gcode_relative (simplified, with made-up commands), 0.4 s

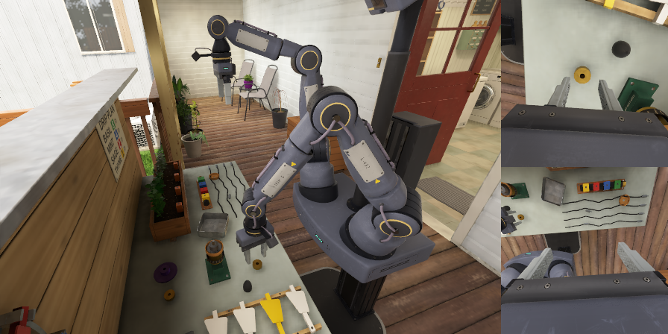R 391 -335 484, 0 0 -100, 0 -100 0, 110. L 408 48 54, 0 0 -100, 99 15 0, 47. Base. Camera 568 536 690, -26 -83 -50, -95 31 -3

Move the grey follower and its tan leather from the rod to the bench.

T2 G91 G1 X46.4 Y-12.3 Z74.4 A-0.2 B-0.2 C-14.5 S71.3
